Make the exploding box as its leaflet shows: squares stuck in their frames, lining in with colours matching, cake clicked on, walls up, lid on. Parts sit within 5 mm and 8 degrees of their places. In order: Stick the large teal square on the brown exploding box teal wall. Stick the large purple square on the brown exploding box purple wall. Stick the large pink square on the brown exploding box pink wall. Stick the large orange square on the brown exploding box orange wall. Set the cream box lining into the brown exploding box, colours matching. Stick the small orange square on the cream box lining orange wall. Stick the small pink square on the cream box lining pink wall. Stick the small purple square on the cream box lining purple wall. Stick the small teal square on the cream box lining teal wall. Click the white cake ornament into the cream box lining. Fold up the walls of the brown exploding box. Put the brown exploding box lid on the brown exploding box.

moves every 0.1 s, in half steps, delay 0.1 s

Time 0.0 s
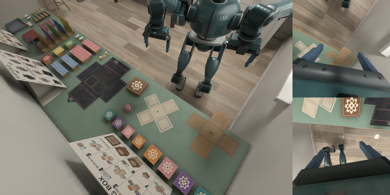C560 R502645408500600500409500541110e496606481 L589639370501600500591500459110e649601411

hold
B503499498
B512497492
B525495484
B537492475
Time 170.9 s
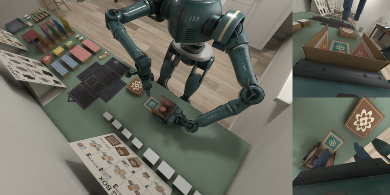C560 R483682366500600499482501598081e448613429 L502700345427521565566500575100e604652331

R457508547500536500507
R459510548501536498500
R461512544503538499507
R464518539502538501500
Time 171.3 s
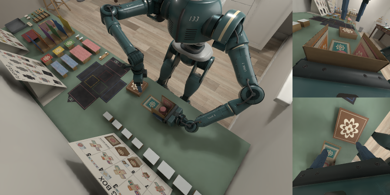C560 R474684376500600500510500599094e440613439 L502700345427521565566500575100e604652331

R467524536500538500513e483500534
R474530529500538500500
R477534524502536501500
R486538518502534501500
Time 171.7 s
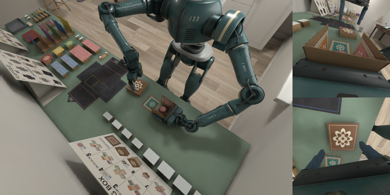C560 R467690383500600500538500592110e436613447 L502700345427521565566500575100e604652331

R492536512500528500500
R496530505500520500500
R497520501500512500500
R500510500500506500500
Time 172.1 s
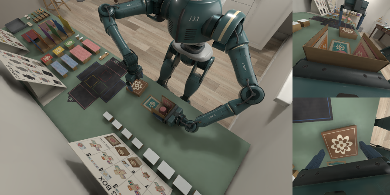C560 R466697385500600500555500584110e434617449 L502700345427521565566500575100e604652331

hold
hold
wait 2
R500508500
R500514500
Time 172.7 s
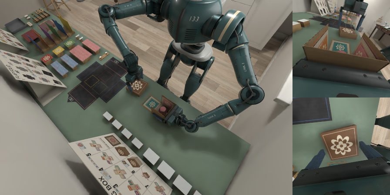C560 R466698385500600500556500583110e434618449 L502700345427521565566500575100e604652331

R502516501
R501516498
R500520500
R500522500
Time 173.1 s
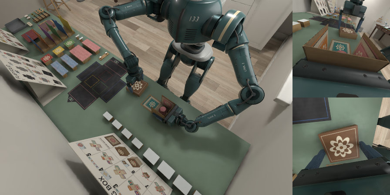C560 R466701385500600500556500583110e435619448 L502700345427521565566500575100e604652331

R500528500
R500534500498500499495
L498502499
R498532499
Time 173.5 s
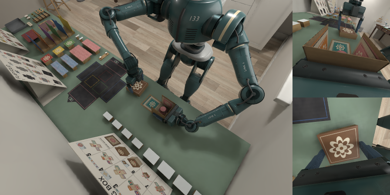C560 R466703385502600502556497583108e435620447 L502700345427521565566500575100e604652331

R498518499496500505495
R497510501497500503500
hold
hold
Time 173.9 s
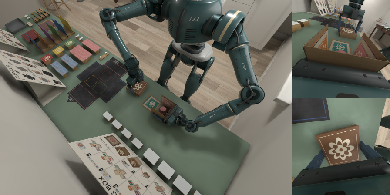C560 R466705385501600501556499583107e435622447 L502700345427521565566500575100e604652331

hold
R498504499497502497500 L498500499
R501496498492502493505 L498496499
R504480493486502485500 L498490499
R508466488482504477500 L498482499
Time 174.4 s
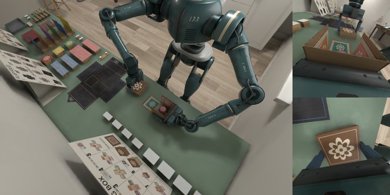C560 R466704385504600497556500583106e434622449 L502700345427521565566500575100e604652331

R513460479480506472500 L500476500
R520462471476506469500 L500474500
R523466461474506469500 L500476500
R524468457476504469500e494516517 L500480500
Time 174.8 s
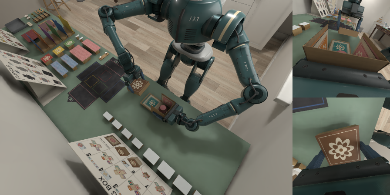C560 R469696380524595480560501580106e431624458 L502695345427521565566500575100e606650331

R524468453476504469500 L500486500e499488496
R524468451474506469500 L501492498
R526474454474506469500
R524478457476506469500
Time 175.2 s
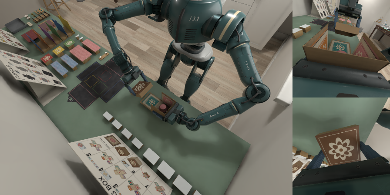C560 R475689370544582463563501578106e430628460 L502692345427521565566500575100e606648330

R522488463478506470500
R520498471481504475500
R515506480485504482500
R508506488491502489500
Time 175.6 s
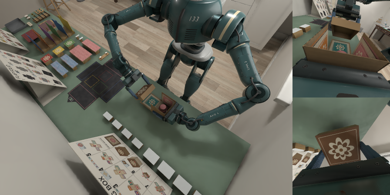C560 R479687363557565450566500575106e431638462 L502693345427521565566500575100e606648330

R503504497496502494500
hold
hold
hold
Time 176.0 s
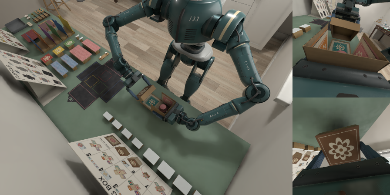C560 R480688362559562447567500575106e431641463 L502693345427521565566500575100e606648330

hold
R511508491500498500500
R521516481499498497500
R524520478 L500500500
R521518481
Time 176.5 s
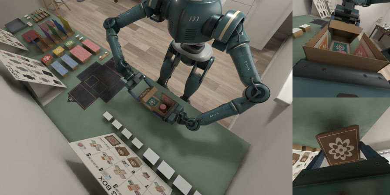C560 R483690359560561448566500575106e432643460 L502693345427521565566500575100e606648330

R516500488 L500504500
R508480494 L500510500
R504470495 L500518500
R509472492502500501500 L499524502
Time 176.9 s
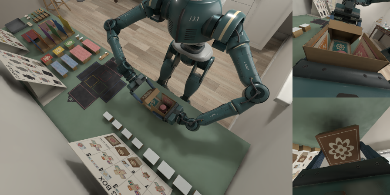C560 R486689357560561448566500575106e433643457 L502694345427521565566500575100e606648330

R516478484508496507500 L500526500
R522484478518494514500 L500526500
R524484472524494516500 L500520500
R524484472524492516500 L500512500
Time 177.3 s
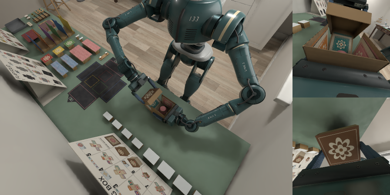C560 R489684353557569455564497577106e435637450 L502699345427521565566500575100e604651331

R525484474524494516500 L500506500
R524488476522496518500
R516492484513498513500
hold
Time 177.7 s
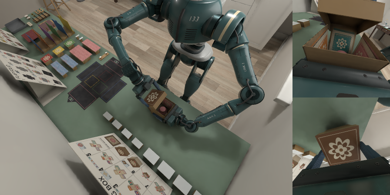C560 R495681348550582470561492578106e441628435 L502700345427521565566500575100e604652331

hold
hold
R500500500
R502500501
R506500502502500501500
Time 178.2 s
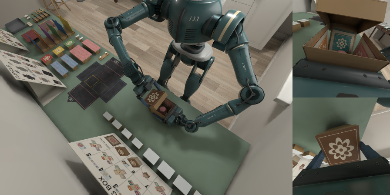C560 R495681348549582470561492578106e443626434 L502700345427521565566500575100e604652331

R513498498502502507500
R525496489504506520500
R532498479509506530500
R532500473515504532500
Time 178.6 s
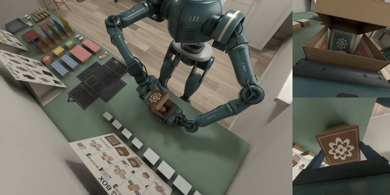C560 R498681346540587471564496577106e445623431 L502700345427521565566500575100e604652331

R531502470518502529500
R526504471519502527500
R523508476519502525500
R518508483517500520500
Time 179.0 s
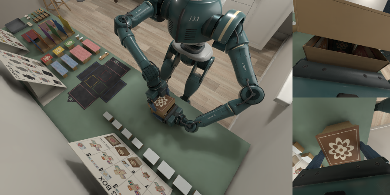C560 R505681340520597484566499575106e460615417 L502700345427521565566500575100e604652331

R512508489513500517500
R506508494512500514500
R503510497512500514500
R501512498510500514500
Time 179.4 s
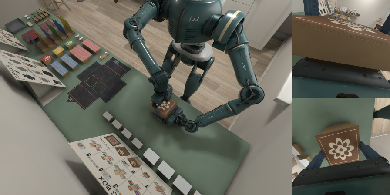C560 R507683338507600495566499575106e472615410 L502700345427521565566500575100e604652331

R498510499507500511500
R497504501504500506500
hold
hold
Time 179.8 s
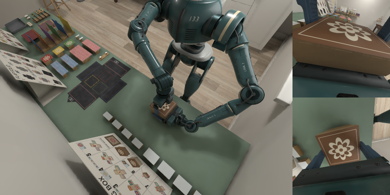C560 R507684338501600500566500575106e479616407 L502700345427521565566500575100e604652331

R499500502
R499500504 L500502500500500500510
hold
hold
hold
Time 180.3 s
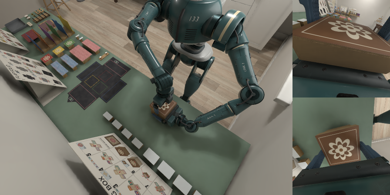C560 R507685339501600500566500575106e478616407 L502701345427521565566500575110e604652331

L501498498
L506496494
L518494485
R500504500 L535490469
